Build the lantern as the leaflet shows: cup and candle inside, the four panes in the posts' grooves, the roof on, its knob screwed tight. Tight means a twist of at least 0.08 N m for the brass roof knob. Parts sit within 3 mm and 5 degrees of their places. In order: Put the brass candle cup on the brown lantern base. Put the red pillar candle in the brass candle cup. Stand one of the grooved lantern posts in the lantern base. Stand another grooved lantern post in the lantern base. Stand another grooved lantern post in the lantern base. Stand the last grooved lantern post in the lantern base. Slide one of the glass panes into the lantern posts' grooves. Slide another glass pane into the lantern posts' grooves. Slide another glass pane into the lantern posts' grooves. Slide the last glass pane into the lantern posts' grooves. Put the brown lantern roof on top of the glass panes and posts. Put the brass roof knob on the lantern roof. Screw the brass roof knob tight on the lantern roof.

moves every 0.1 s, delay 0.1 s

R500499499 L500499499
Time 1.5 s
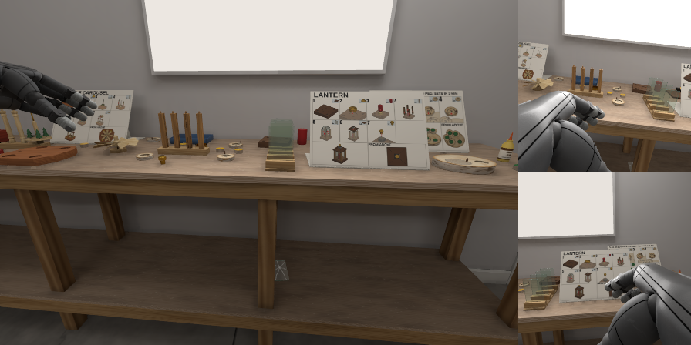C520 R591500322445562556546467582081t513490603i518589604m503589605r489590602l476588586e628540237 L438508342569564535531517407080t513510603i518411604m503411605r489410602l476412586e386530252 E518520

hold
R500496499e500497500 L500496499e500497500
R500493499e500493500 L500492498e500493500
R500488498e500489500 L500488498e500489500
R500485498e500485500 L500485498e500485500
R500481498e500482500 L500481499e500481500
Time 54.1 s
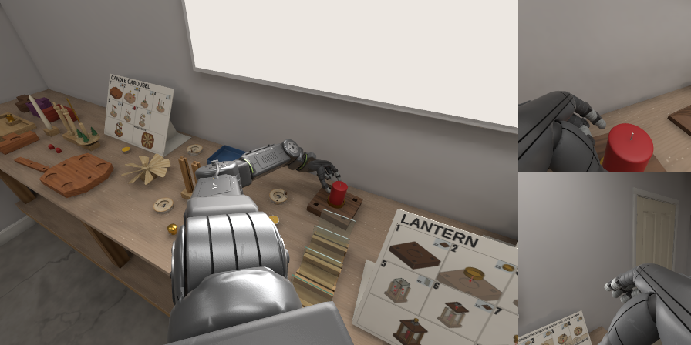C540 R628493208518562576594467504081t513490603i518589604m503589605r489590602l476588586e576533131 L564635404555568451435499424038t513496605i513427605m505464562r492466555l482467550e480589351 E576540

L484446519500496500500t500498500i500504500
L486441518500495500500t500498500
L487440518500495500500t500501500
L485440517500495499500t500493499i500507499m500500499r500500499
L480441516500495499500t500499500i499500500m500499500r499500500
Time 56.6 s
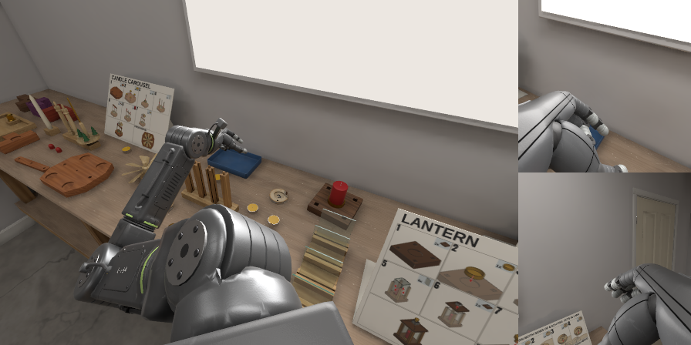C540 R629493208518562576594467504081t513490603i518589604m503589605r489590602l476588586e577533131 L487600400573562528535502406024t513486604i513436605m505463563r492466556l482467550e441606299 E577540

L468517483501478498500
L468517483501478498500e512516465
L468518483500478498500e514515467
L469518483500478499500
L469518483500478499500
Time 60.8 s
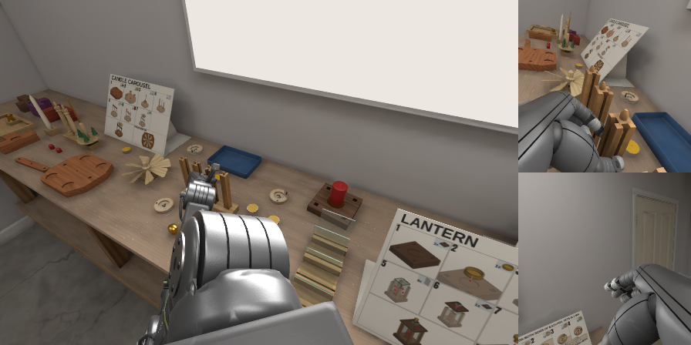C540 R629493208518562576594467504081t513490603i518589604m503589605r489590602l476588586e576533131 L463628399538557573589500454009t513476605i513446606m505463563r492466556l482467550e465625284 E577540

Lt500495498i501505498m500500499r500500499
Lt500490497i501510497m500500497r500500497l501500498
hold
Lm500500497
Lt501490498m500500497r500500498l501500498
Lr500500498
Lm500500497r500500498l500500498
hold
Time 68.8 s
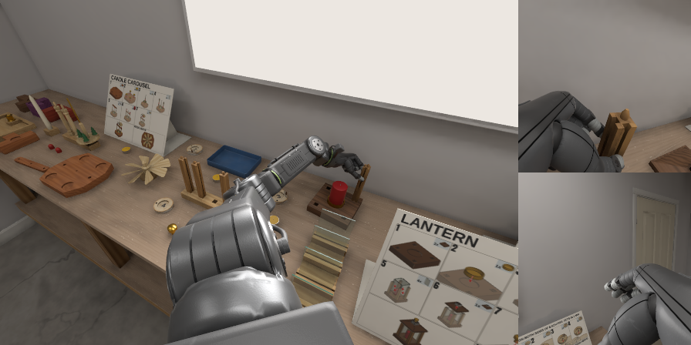C540 R628493208518562576594467504081t513490603i518589604m503589605r489590602l476588586e576533131 L586627402565557451440500420010t514477604i513446605m506462553r491464547l482465543e497598347 E577540

Lt500502500i500498500
Lt500506500i500494500m500500501r500501501l500500501
Lt500506500i500492500m500501504
Lt499505500m500502506r500500504l500502504
Lm500501506r500501503l500501503
Lm500500505r500501506l501501505
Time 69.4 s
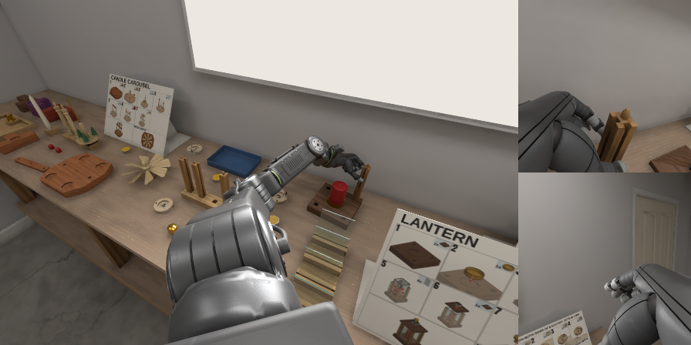C540 R628493208518562576594467504081t513490603i518589604m503589605r489590602l476588586e576533131 L586627402565557451440500420020t513483604i513437605m506464558r491465549l482466545e497598347 E577540

Ll501501503
Lm500500502r500500503
Lr500500502l500500501
Ll500500501
hold
L498498500
L491492505
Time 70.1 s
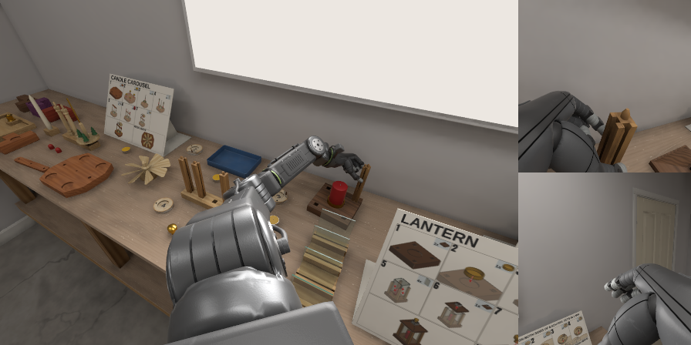C540 R628493208518562576594467504081t513490603i518589604m503589605r489590602l476588586e576533131 L586627402566557451440500420021t513484604i513437605m506464562r492466555l482467550e497598347 E577540

L481485512500499500500t500502500i500499500
L470482517501496501500
L462484519501492501500i500499500
L454489519501487501500i500499500
L449494518501482501500
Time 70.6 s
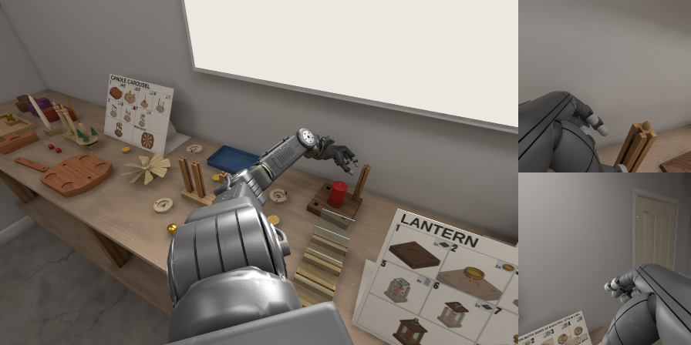C540 R628493208518562576594467504081t513490603i518589604m503589605r489590602l476588586e576533131 L575621409568558456446500416023t513486604i513436605m506464562r492466555l482467550e486596348 E576540

L445497515501479502500
L443496511501477502500e445496485
L441493506500477502500
L440491501500477502500
L439489498500477502500
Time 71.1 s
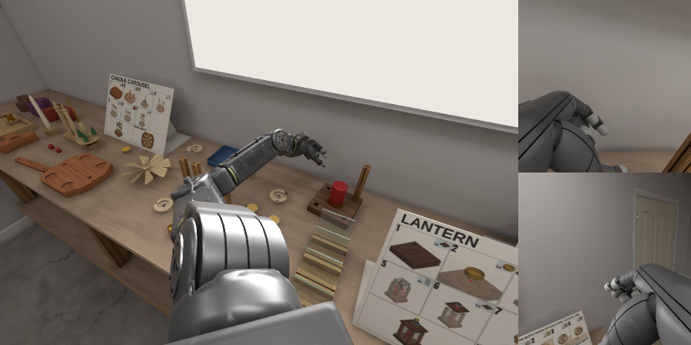C540 R629493208518562576594467504081t513490603i518589604m503589605r489590602l476588586e576533131 L551619415577561480476499403024t513486604i513435605m506464562r492466555l482467550e463594341 E576540

L438488496500477502500
L438487496500477502500
L438487496500477502500
L438488497500477502500
L437488497499477502500
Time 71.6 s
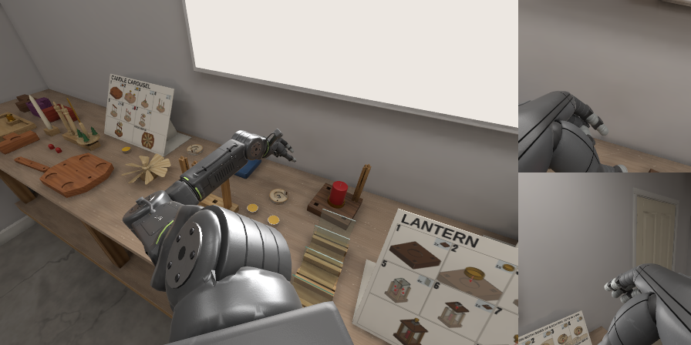C540 R629493208518562576594467504081t513490603i518589604m503589605r489590602l476588586e576533131 L524614415577564508511499401024t513486604i513435605m506464562r492466555l482467550e448598326 E577540

L437489496499477502500
L438489496499476502500
L438489496500476503500e488506474
L438489496500476503500e489504477
L438491494499477502500e491504477
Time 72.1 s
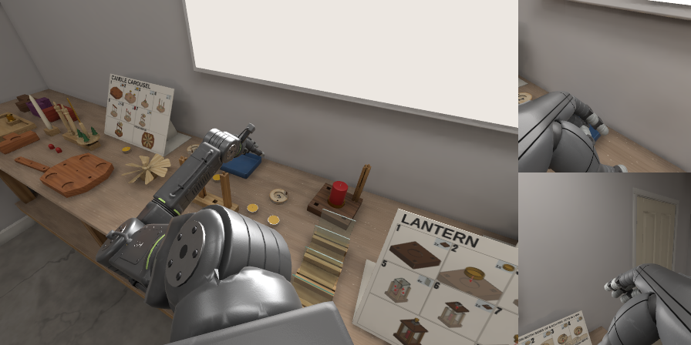C540 R629493208518562576594467504081t513490603i518589604m503589605r489590602l476588586e576533131 L499609414568566531542499409024t513486604i513435605m506464562r492466555l482467550e443601315 E577540

L437494490499477502500e493505475
L438499484499477502500e493506471
L438503479499477502500
L440509473499479502500
L442513469499480502500
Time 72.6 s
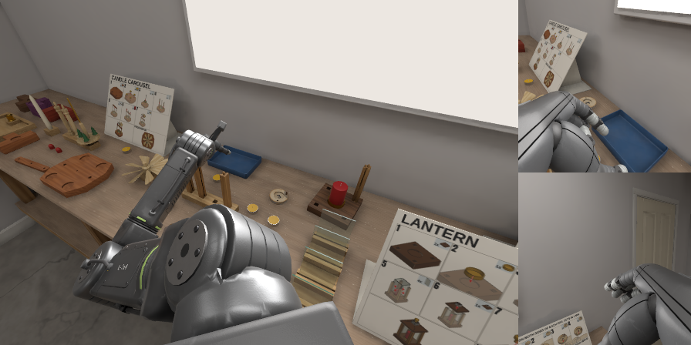C540 R629493208518562576594467504081t513490603i518589604m503589605r489590602l476588586e576533131 L468607408550569553573500432024t513486604i513435605m506464562r492466555l482467550e439604300 E577540

L445517467498481501500e499509460
L451520470498483501500e501508464
L467522483498487501500e505508478
L484524497499492501500
L496518504
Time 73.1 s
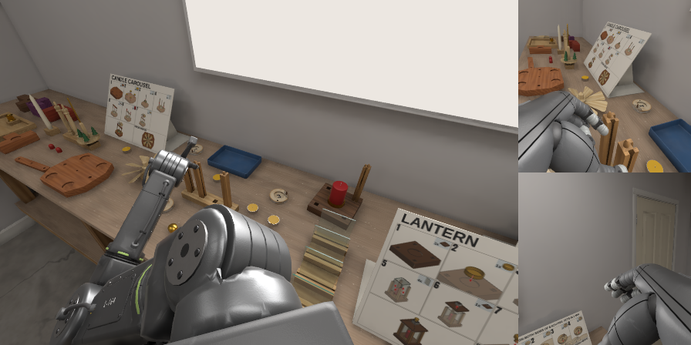C540 R629493208518562576594467504081t513490603i518589604m503589605r489590602l476588586e577533132 L448614397534570562588501452024t513486604i513435605m506464562r492466555l482467550e441608288 E577540

hold
hold
hold
hold
L502507504500500499500
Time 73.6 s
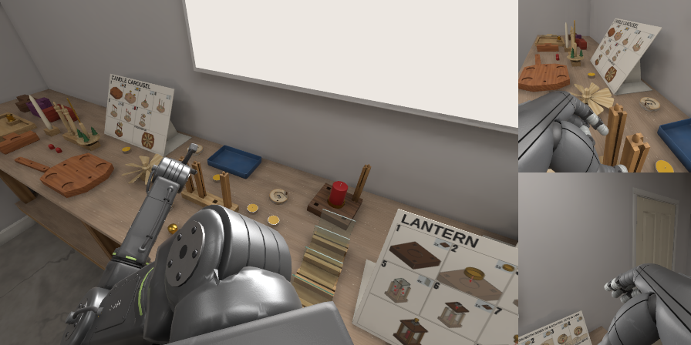C540 R629493208518562576594467504081t513490603i518589604m503589605r489590602l476588586e576533131 L447618398532571563588501453024t513486604i513435605m506464562r492466555l482467550e442609288 E576540

L505514509
L507519512
L507518513
L506517513
L506514512
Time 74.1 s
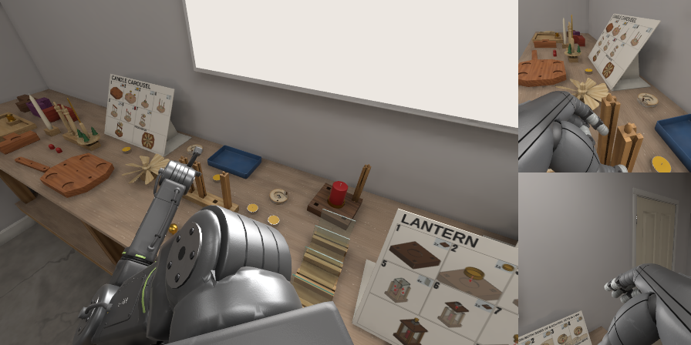C540 R629493208518562576594467504081t513490603i518589604m503589605r489590602l476588586e576533131 L449624402533570563588500453024t513486604i513435605m506464562r492466555l482467550e445612291 E577540

L504509507
L502504503
hold
Lt500498500i500502500
Lt500495500i500505500
hold
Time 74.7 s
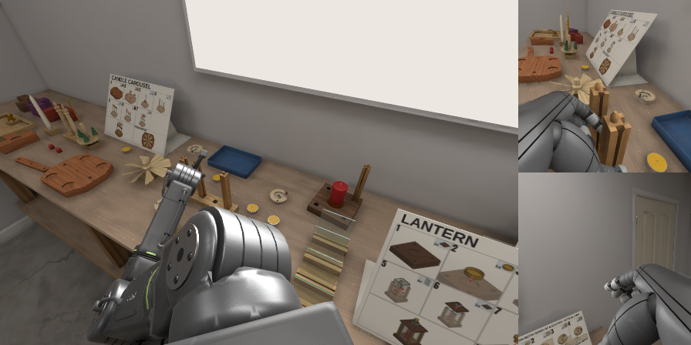C540 R629493208518562576594467504081t513490603i518589604m503589605r489590602l476588586e576533131 L451628405533570563588500453022t513485604i513436605m506464562r492466555l482467550e447613293 E577540

Lt500496500i500504500
Lt500497500i500504500
Lt500497500i500504500
Li500504500
Lt500497500i500505500
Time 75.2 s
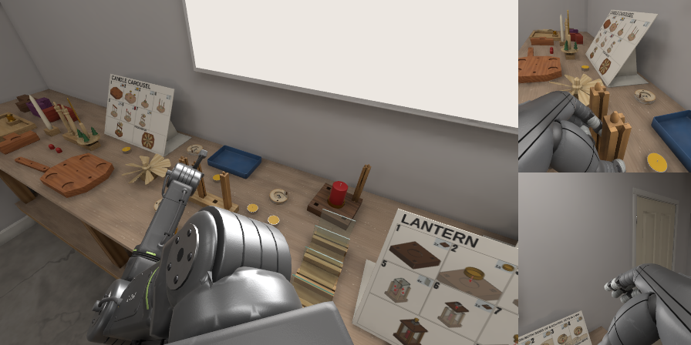C540 R629493208518562576594467504081t513490603i518589604m503589605r489590602l476588586e576533131 L451628405533570563588500453013t513479604i513443605m506464562r492466555l482467550e447613293 E577540

Lt500497500
Lt500497500i500505500
Lt500497500i501505500
Lt500499500i500503499
Lt500494499i501506498m500500499r500500499l500500499
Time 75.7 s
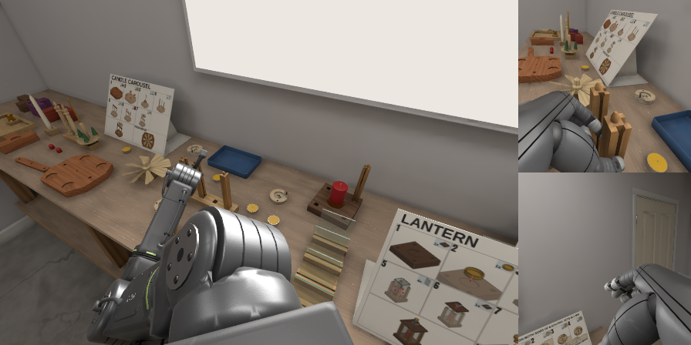C540 R629493208518562576594467504081t513490603i518589604m503589605r489590602l476588586e576533131 L451627405533570563588500453009t513477604i513448606m506464562r492466555l482467550e447613293 E577540

Lt500490497i501509496m500500497r500500497l501500498
hold
Lt501489497i502510497m500500497l501500498
Lm500500497r500500498l501500498
Lr500500498
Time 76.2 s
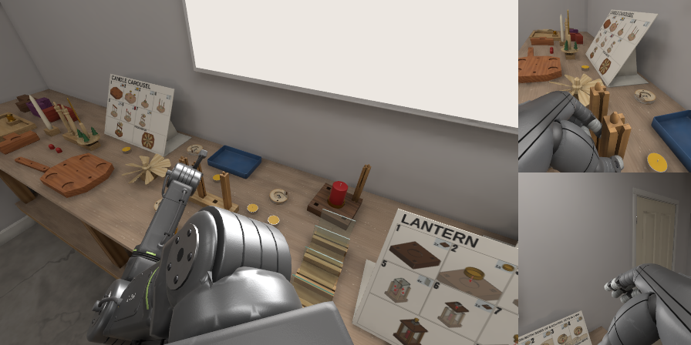C540 R629493208518562576594467504081t513490603i518589604m503589605r489590602l476588586e576533131 L451628405533570563588500453007t513476604i513448605m506463559r492466552l483467547e447613293 E577540

Li501510497m500500497r500500498l500500498
hold
L500497500m500500497r500500498l500500498
L501487500
L504475501499502500500e490490507
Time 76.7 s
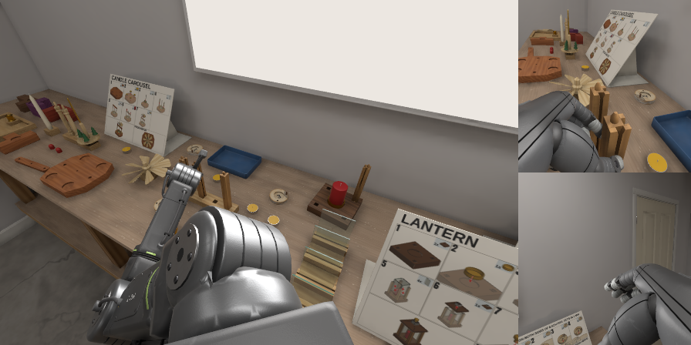C540 R629493208518562576594467504081t513490603i518589604m503589605r489590602l476588586e576533131 L451627405533570563588500453008t513476604i513449605m506463554r492466550l482467545e447613293 E577540

L516471503499507500500m500499499r500499498l500499499e488487511
L531473506500512500500e489487514
L545480508500517500500
L553486510500521500500
L558489510500523500500
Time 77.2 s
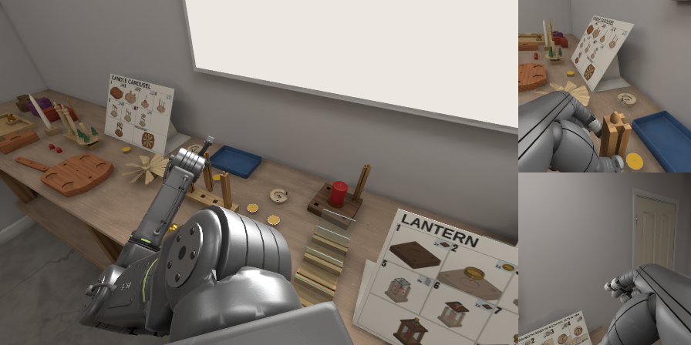C540 R629493208518562576594467504081t513490603i518589604m503589605r489590602l476588586e577533131 L463616407542571557580500440008t513476604i513449605m506462553r492465548l482466543e443608300 E577540

L559490511500524499500e498489525
L559490511500524499500e499487528
L559490511500524499500e501485531
L559490511501524499500e504485533
L559491511500523499500e507485535
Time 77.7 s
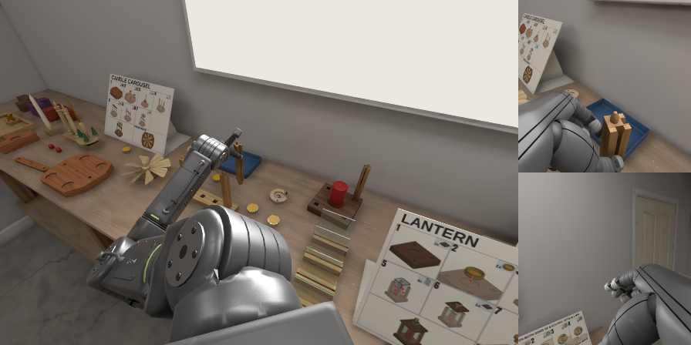C540 R629493208518562576594467504081t513490603i518589604m503589605r489590602l476588586e576533131 L490612412560571538554500416008t513476604i513449605m506462553r492465548l482466543e443602313 E577540

L560492513500523500500e511484538
L560493514500523500500e515482540
L561496516501524500500e519481541
L561497516501524499500e523479542
L561499516500523499500
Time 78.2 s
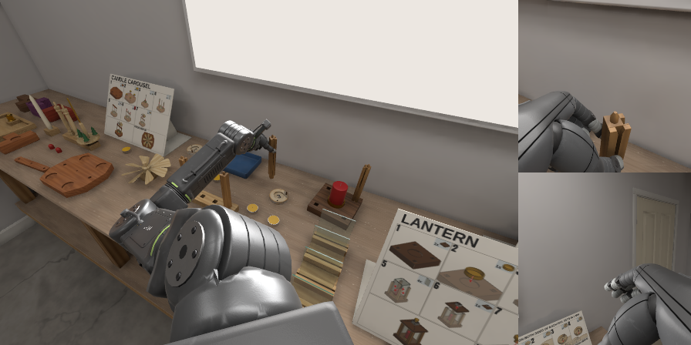C540 R629493208518562576594467504081t513490603i518589604m503589605r489590602l476588586e576533131 L515610417568571517524500403008t513476604i513449605m506462553r492465548l482466543e448596327 E577540

L560500515500523499500
L556501512501523499500
L551501508501523499500
L546501503501523500500
L542501498501523500500
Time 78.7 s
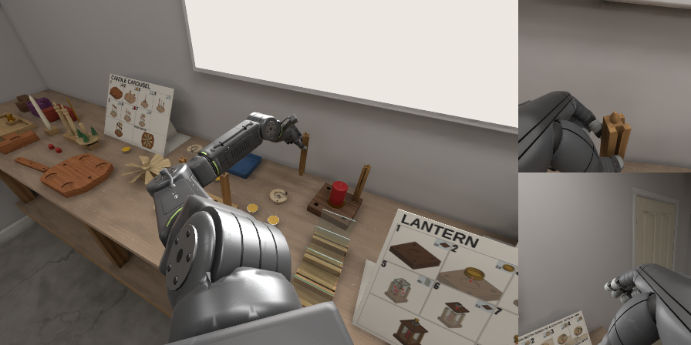C540 R629493208518562576594467504081t513490603i518589604m503589605r489590602l476588586e576533131 L541611423571570491488500401008t513476604i513449605m506462553r492465548l482466543e461587344 E577540

L539501494501523500500
L536502492501522499500
L534504491500522499500
L532507491500521499500
L524513493501516499500
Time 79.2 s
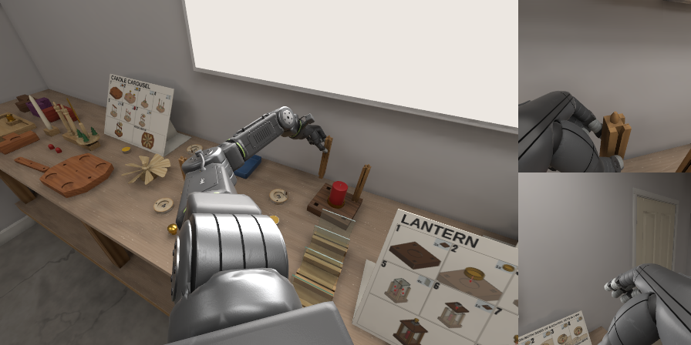C540 R629493208518562576594467504081t513490603i518589604m503589605r489590602l476588586e576533131 L561613420562570465451500413008t513476604i513449605m506462553r492465548l482466543e482583354 E577540

L515519495501510499500
L506516496
hold
hold
hold
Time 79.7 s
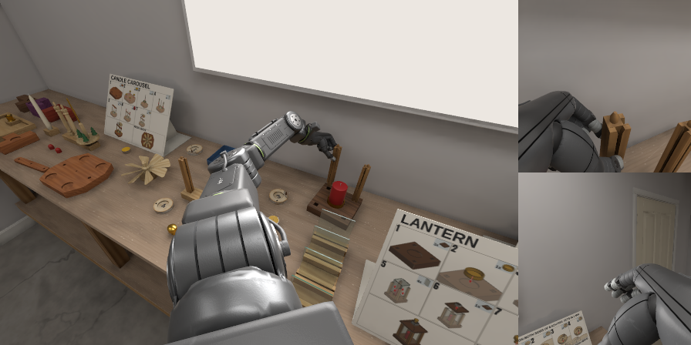C540 R628493208518562576594467504081t513490603i518589604m503589605r489590602l476588586e576533131 L566619418558570458441501419008t513476604i513448605m506462553r492465548l482466543e489585354 E576540

hold
L500501497500498501500t502490497r499499499l500499499
L500502495500497502500
L499503495500497501500
hold
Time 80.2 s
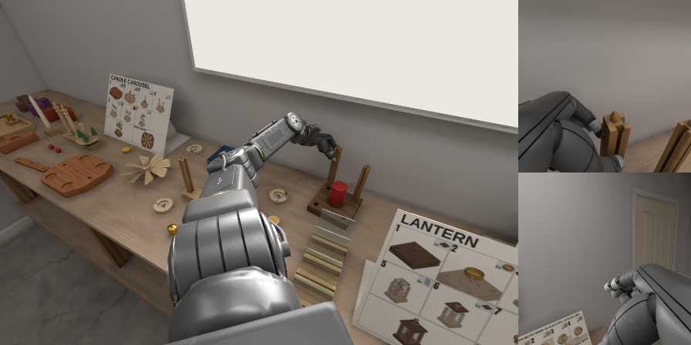C540 R628493208518562576594467504081t513490603i518589604m503589605r489590602l476588586e576533131 L566620418558570459442500418008t513476604i513448605m506462553r491465547l482465543e488585354 E576540

L499501498
hold
L499501499
hold
L499500498
